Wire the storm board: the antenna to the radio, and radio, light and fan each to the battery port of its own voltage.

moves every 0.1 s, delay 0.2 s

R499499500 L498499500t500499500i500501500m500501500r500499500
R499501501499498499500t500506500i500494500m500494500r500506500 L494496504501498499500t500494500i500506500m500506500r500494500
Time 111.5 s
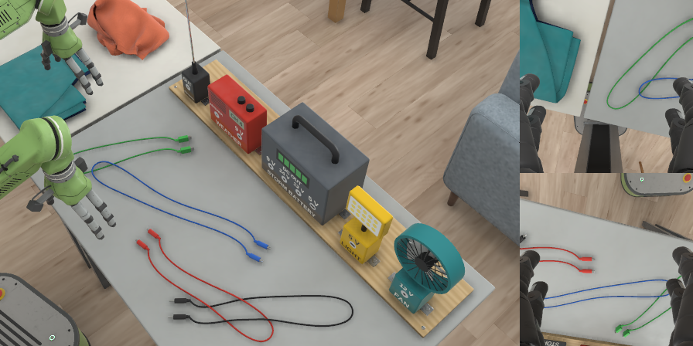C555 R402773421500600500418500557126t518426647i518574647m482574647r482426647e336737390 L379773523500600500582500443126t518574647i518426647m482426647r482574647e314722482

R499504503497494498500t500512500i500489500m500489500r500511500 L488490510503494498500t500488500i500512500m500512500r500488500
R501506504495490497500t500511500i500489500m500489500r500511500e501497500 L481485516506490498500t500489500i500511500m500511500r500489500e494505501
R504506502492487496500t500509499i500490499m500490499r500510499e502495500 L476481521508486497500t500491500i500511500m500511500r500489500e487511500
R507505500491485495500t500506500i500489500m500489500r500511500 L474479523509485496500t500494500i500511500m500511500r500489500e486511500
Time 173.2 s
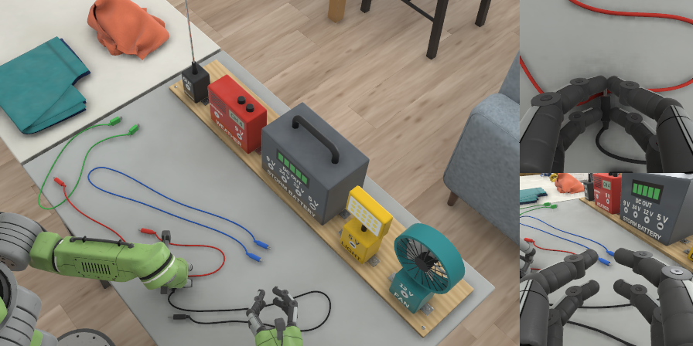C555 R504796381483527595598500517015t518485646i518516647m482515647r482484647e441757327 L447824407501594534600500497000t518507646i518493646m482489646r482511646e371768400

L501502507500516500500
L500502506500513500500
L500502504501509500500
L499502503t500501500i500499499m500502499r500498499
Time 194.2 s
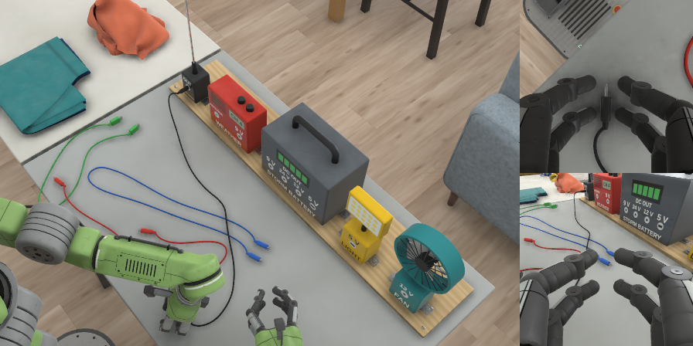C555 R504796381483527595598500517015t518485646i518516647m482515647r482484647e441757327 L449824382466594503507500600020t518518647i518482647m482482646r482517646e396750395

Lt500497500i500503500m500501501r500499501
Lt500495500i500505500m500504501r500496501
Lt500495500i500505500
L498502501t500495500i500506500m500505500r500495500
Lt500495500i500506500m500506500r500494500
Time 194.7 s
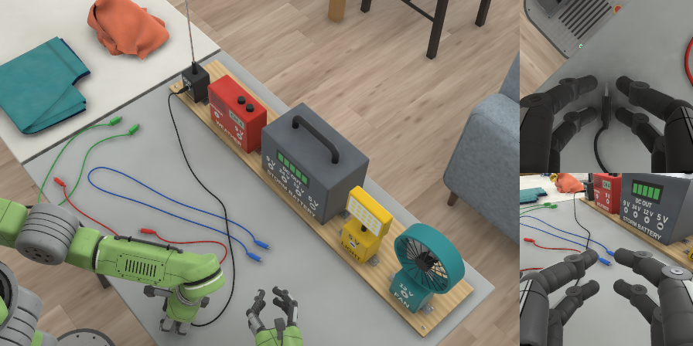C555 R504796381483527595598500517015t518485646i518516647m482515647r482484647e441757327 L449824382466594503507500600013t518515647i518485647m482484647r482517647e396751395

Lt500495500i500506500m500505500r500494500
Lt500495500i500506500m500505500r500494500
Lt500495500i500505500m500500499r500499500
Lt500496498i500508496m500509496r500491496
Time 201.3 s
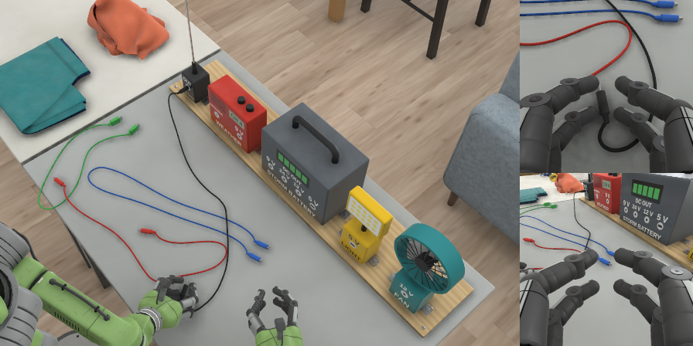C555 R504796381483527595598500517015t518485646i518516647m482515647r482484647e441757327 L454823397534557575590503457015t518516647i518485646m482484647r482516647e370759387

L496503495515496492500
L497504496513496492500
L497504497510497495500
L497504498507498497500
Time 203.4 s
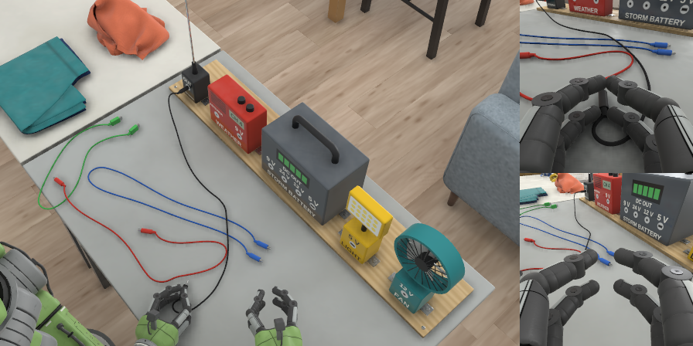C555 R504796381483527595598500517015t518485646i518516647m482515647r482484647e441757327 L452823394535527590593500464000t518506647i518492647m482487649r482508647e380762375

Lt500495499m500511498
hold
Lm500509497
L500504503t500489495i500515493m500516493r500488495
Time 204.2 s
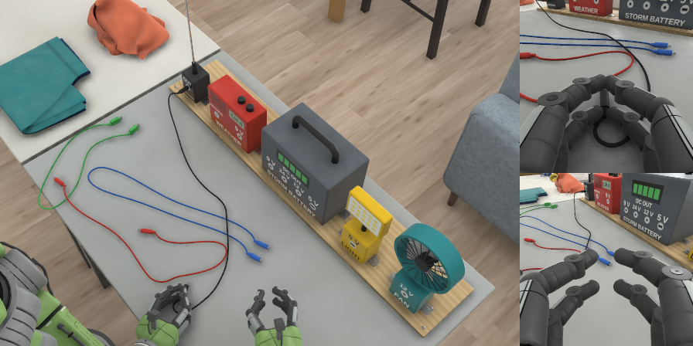C555 R504796381483527595598500517015t518485646i518516647m482515647r482484647e441757327 L452823394534526590593500464000t518503648i518494649m482490648r482508647e380762375

hold
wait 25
L499491503e491505508
L500477505e483509515
Re501500500 L503464513m500536477e481506520
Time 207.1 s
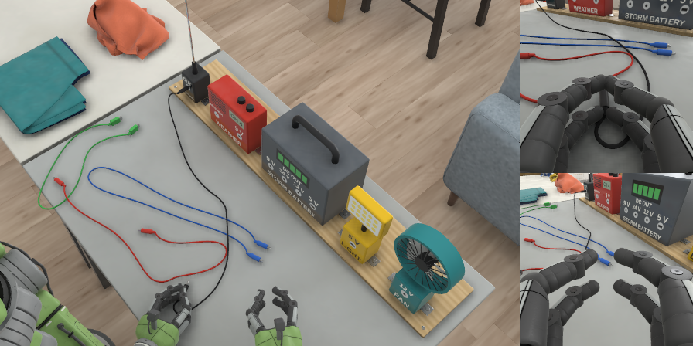C555 R504796381483527595598500517015t518485646i518516647m482515647r482484647e441757327 L452823394534527590593500464000t518503648i518494649m482491648r482508647e379763376

L504460524
L506463535
L507471542
L508480547501502500500
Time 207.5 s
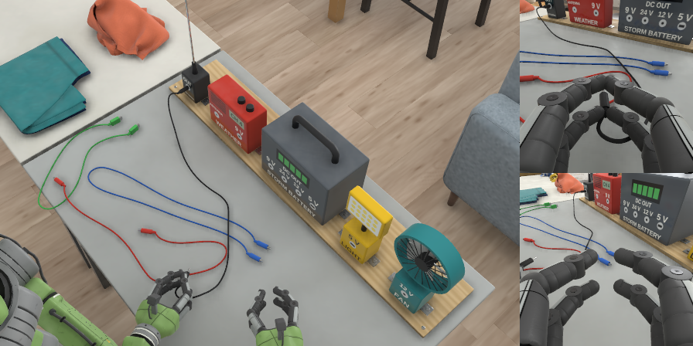C555 R504796381483527595598500518015t518485646i518516647m482515647r482484647e441757327 L454808402535528590593500464000t518503648i518494649m482491648r482508647e371764386

L508486550501504500500
L507491551501505499500
L506495551501506499500
L504498552501507500500
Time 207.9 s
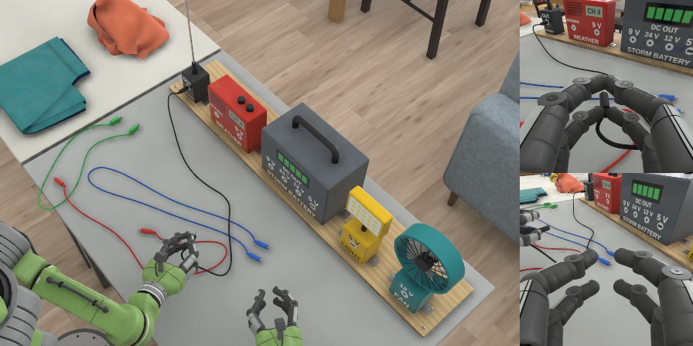C555 R504796381483527595598500517015t518485646i518516647m482515647r482484647e441757327 L458800422538528588592500461000t518503648i518494649m482491648r482508647e364766396

L503500552500508500500
L501501552500509499500
L498501552500509499500
L494501552500509500500
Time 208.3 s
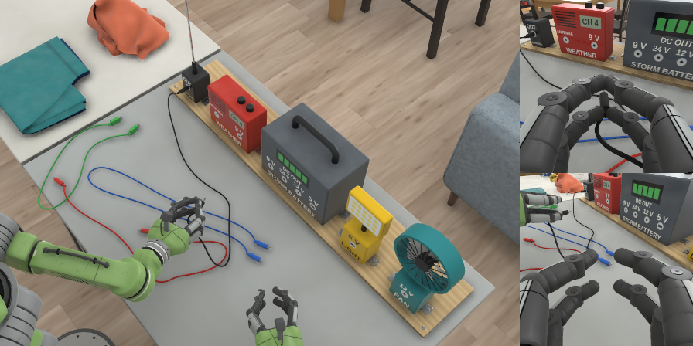C555 R504796381483527595598500517015t518485646i518516647m482515647r482484647e441757327 L460800442545528585588501453000t518503648i518494649m482491648r482508647e357768402

L490501552501509500500
L486502551501510500500
L483502550500510500500
L480502549500510499500
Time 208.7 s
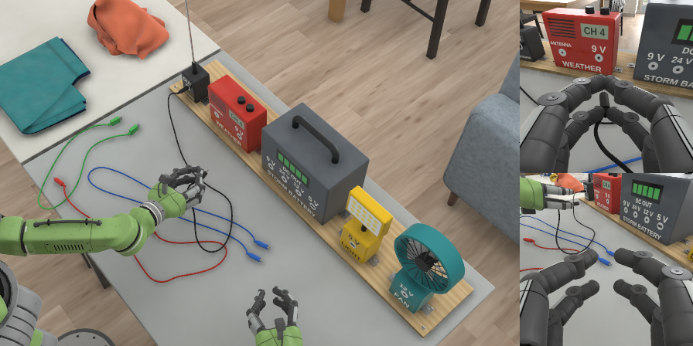C555 R504796381483527595598500517015t518485646i518516647m482515647r482484647e441757327 L458800467558527577580501440000t518503648i518494649m482491648r482508647e346769407

L478502549500510499500
L480503546500510500500
L483502543500509500500
L489506541500508499500
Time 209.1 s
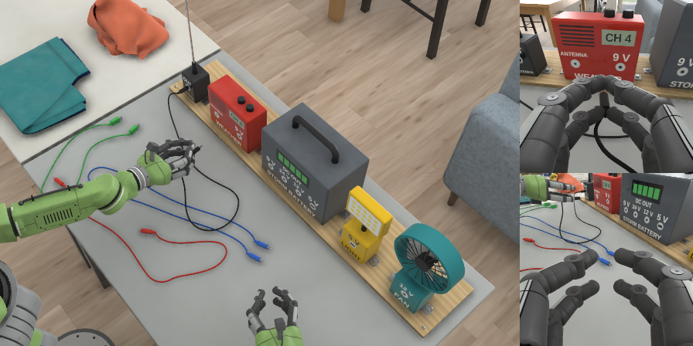C555 R504796381483527595598500517015t518485646i518516647m482515647r482484647e441757327 L452801486567527569571500430000t518503648i518494649m482491648r482508647e343766407

L497512540500508499500e523484531
Re500499500 L503517531500506500500e518505526
L506518517
L505509507
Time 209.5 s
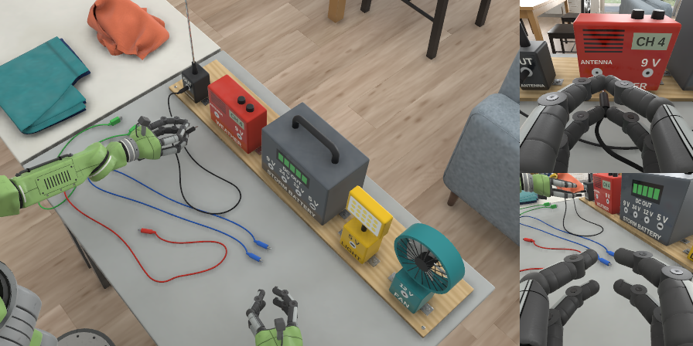C555 R504797381483527595598500517015t518485646i518516647m482515647r482484647e441758327 L448805506577526559561500420000t518503648i518494649m482491648r482508647e353756420

R498499499500500500500e501499500 L502504501e502506502
Le500503500
hold
hold
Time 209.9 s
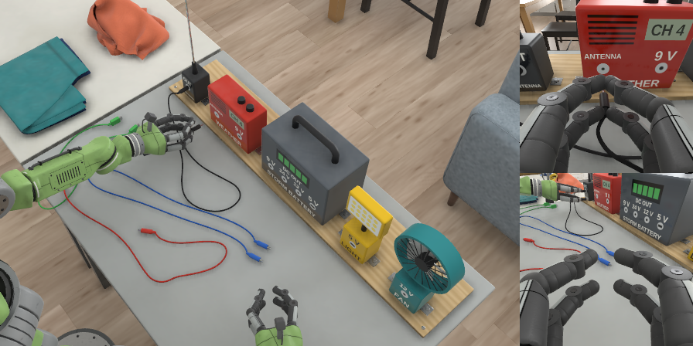C555 R504796381483527595598500517015t518485646i518516647m482515647r482484647e441757327 L450809509577527558560500420000t518503648i518494649m482491648r482508647e354759422

hold
hold
hold
hold
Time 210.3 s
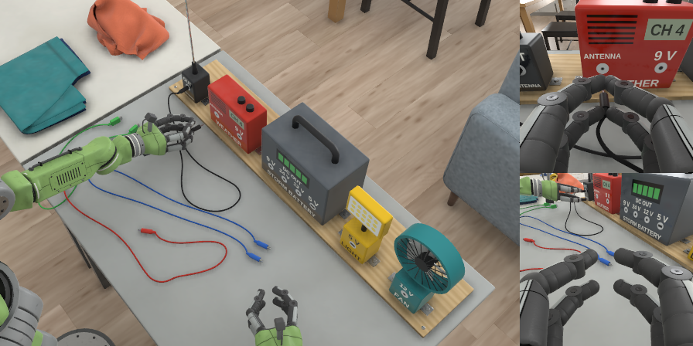C555 R504796381483527595598500517015t518485646i518516647m482515647r482484647e441757327 L450809509577527558560500420000t518503648i518494649m482491648r482508647e354759422

hold
hold
hold
hold
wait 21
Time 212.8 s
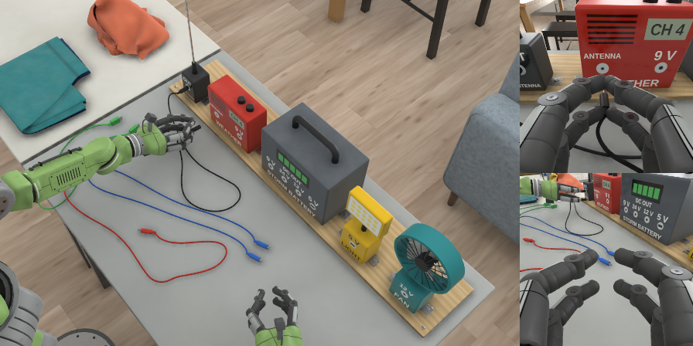C555 R504796381483527595598500517015t518485646i518516647m482515647r482484647e441757327 L450809509577527558560500420000t518503648i518494649m482491648r482508647e354759422

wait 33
Lr500467479
hold
hold
hold
hold
hold
hold
hold
L503500503502501497500t500472481i500542469m500540472r500463474
L507500506505501494500t500469478i500545464m500544467r500459469
L508500508507500492500t500468478i500546463m500545466r500458469
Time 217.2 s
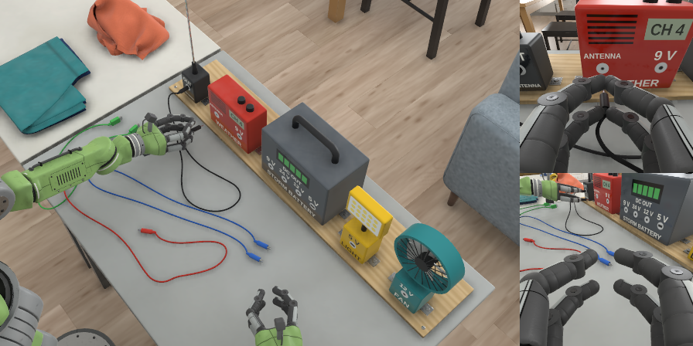C555 R504796381483527595598500517015t518485646i518516647m482515647r482484647e441757327 L450809509577526558560500420000t518503648i518494649m482491648r482507647e354761422

L508500507507500492500r500458469
L509499508504500494500r500458468
L509500508502500497500t500469478
L508500507
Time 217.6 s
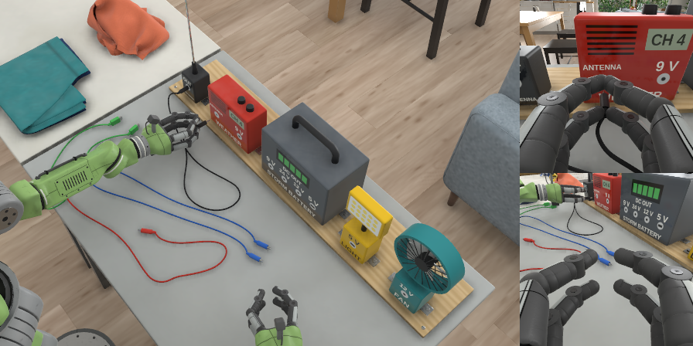C555 R504796381483527595598500517015t518485646i518516647m482515647r482484647e441757327 L454809512580512559559501420000t518502647i518494649m482491648r482507647e356774423

L506500505
L504499505
L503500504
L502499502
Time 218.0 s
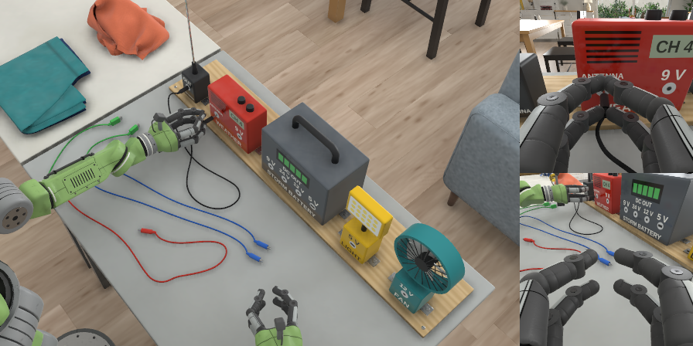C555 R504796381483527595598500517015t518485646i518516647m482515647r482484647e441757327 L458809516580510559559501420000t518503647i518494649m482491648r482507647e359775426

Lm500545466
hold
R500500500
hold
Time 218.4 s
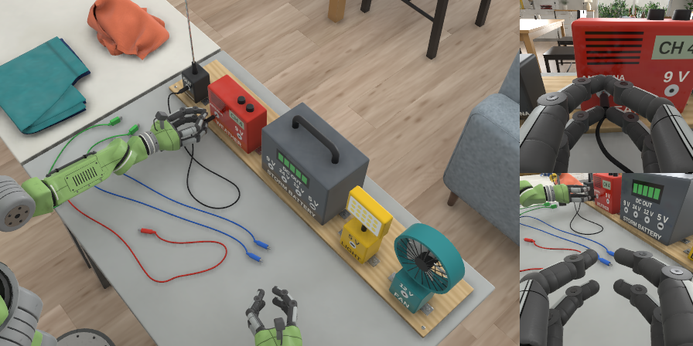C555 R504796381483527595598500517015t518485646i518516647m482515647r482484647e441757327 L459809516580511559559501420000t518503647i518494649m482491648r482507647e359775427

hold
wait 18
L501498502
L502498502
L502498502
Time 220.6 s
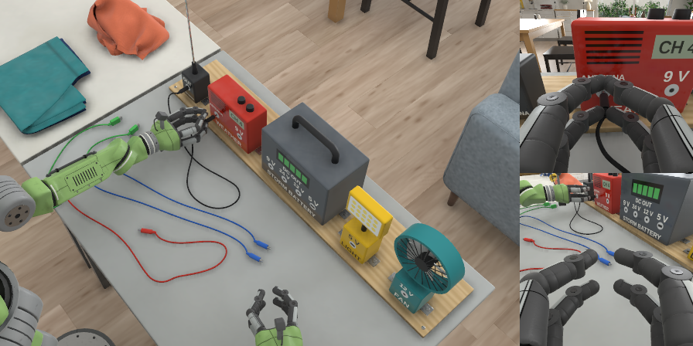C555 R504796381483527595598500517015t518485646i518516647m482515647r482484647e441757327 L459809516580511559559501420000t518503647i518494649m482491648r482507647e359775427

L503498503
hold
hold
hold
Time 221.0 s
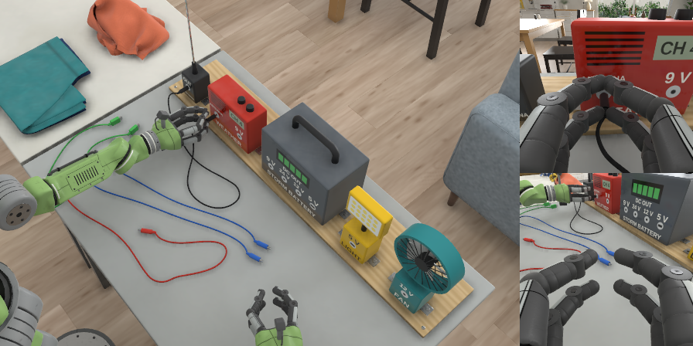C555 R504796381483527595598500517015t518485646i518516647m482515647r482484647e441757327 L459809517580511559559501420000t518503647i518494649m482491648r482507647e360775427

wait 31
L504498503
L507498506
L509497508
L511495509r500458469
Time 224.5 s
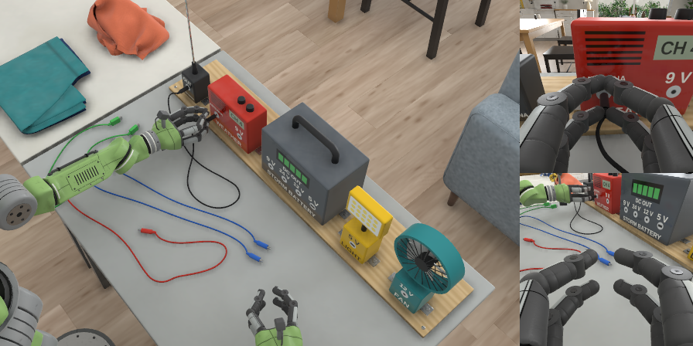C555 R504796381483527595598500517015t518485646i518516647m482515647r482484647e441757327 L460809517580511559560501420000t518503647i518494649m482491647r482507646e361775428

L509497507
hold
hold
hold
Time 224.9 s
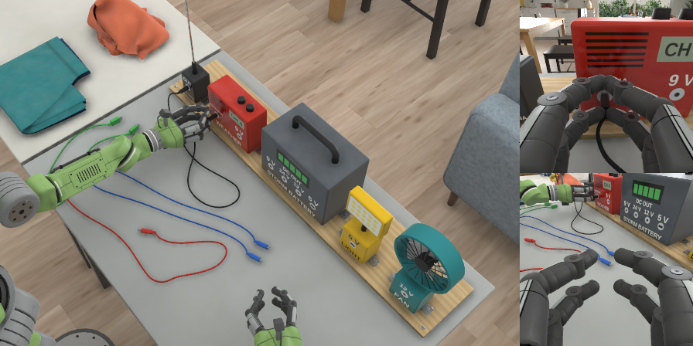C555 R503796381483527595598499517015t518485646i518516647m482515647r482484647e441757327 L461809518579512560560501420000t518503647i518494649m482492647r482507646e362774429

hold
hold
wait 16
L506497505
L504498503
